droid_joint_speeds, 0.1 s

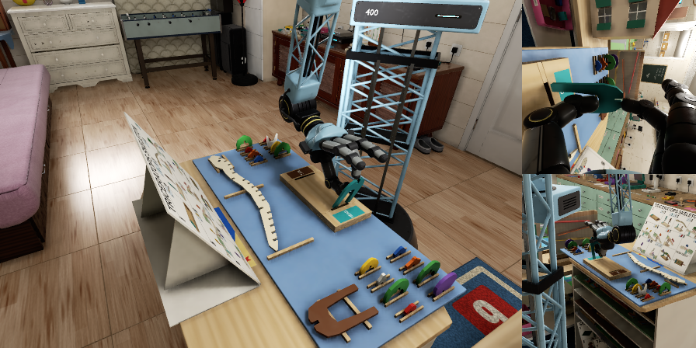R joints 5 75 -16 118 -64 -87 -2, 622 42 911, 54 75 -38, 26 28 92, 33, tips 0 -28 158, 30 95 176, 0 29 160, -30 96 175. Torso joints 728. Base. Camera 1263 129 1348, -74 -38 -56, -46 89 -1

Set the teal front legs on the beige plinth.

[0.02, 0.05, 0.00, -0.04, -0.01, -0.01, -0.01, 0.88, 0.000, 0.000, 0.000, 0.000, 0.000, 0.000, 0.000, 0.000, 0.000, 0.000, 0.000, 0.000, -0.001, 0.000, 0.000, 0.00]
